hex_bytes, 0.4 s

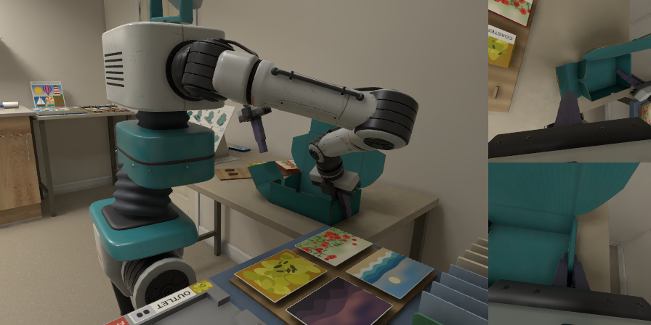R 310 392 931, 40 84 37, 68 0 -74, 9. L 75 261 1181, 26 93 -27, 62 -38 -69, 0. Base. Camera 415, 1 26 97, 100 -2 0

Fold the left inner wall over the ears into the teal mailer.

800800800800800800FFF81451E9D98927DE7F1FFF800800800
